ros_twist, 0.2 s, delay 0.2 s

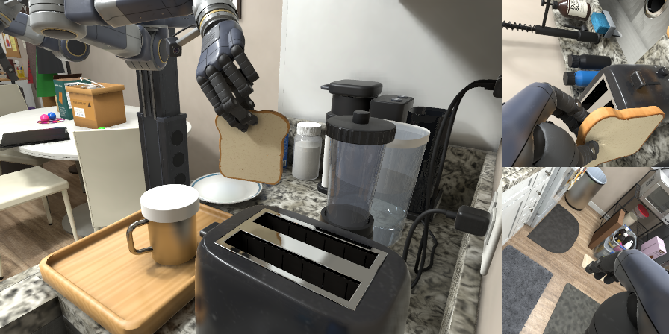R 423 66 302, 0 0 -100, 100 0 0, 96, tips 15 -12 123, 21 106 124, 4 106 125, -13 107 122, -28 104 102. L 305 735 292, -22 55 -80, -96 -29 6, 5, tips 16 -38 123, 24 -57 125, 6 -57 125, -10 -41 61, -21 -40 55. Camera 677 1014 400, -75 -55 -37, -60 80 2

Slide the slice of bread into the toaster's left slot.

right_twist: {linear: {x: 0.000, y: 0.000, z: 0.000}, angular: {x: 0.00, y: 0.00, z: 0.00}}
right_gripper: {position: 0.096}
right_thumb: {thumb_x: 0.000, thumb_y: 0.000, thumb_z: 0.000}
right_index: {index_x: 0.000, index_y: 0.000, index_z: 0.000}
right_middle: {middle_x: 0.000, middle_y: 0.000, middle_z: 0.000}
right_ring: {ring_x: 0.000, ring_y: 0.000, ring_z: 0.000}
right_little: {little_x: 0.000, little_y: 0.000, little_z: 0.000}
left_twist: {linear: {x: 0.122, y: 0.086, z: 0.020}, angular: {x: 0.02, y: -0.02, z: -0.51}}
left_gripper: {position: 0.003}
left_thumb: {thumb_x: 0.000, thumb_y: 0.000, thumb_z: 0.000}
left_index: {index_x: 0.000, index_y: 0.000, index_z: 0.000}
left_middle: {middle_x: 0.000, middle_y: 0.000, middle_z: 0.000}
left_ring: {ring_x: 0.000, ring_y: 0.000, ring_z: 0.000}
left_little: {little_x: 0.000, little_y: 0.000, little_z: 0.000}
